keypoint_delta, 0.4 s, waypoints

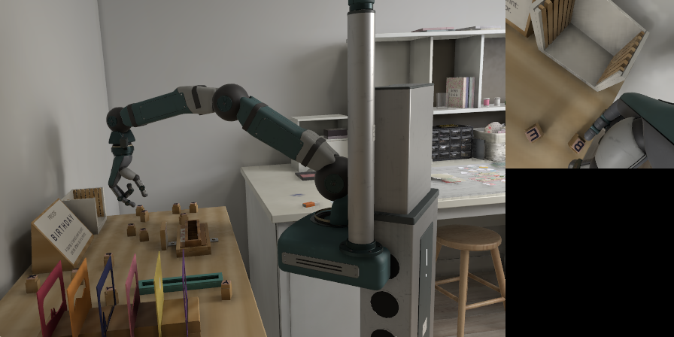R -360 331 1312, 60 80 0, -80 60 1, 19, tips 16 23 125, 15 70 125, 6 44 74. Base. Camera 1204, -1 19 98, 100 4 0

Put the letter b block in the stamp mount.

R501532499503497500496503500t500500500i500500500m500500500 B500500500
